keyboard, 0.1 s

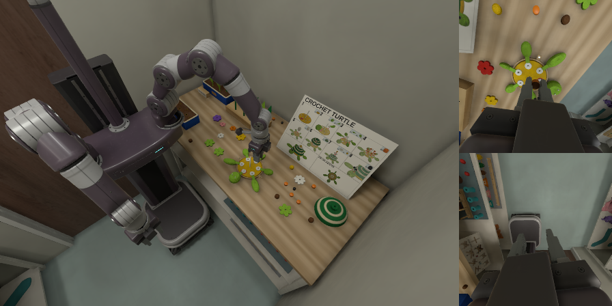R -308 754 215, 0 100 0, -63 0 -77, 44. L 94 736 540, 2 100 -1, -57 0 -82, 17. Base. Camera 876, -4 79 61, 100 4 0

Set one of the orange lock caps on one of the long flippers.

L> a18 f6 w12 x17
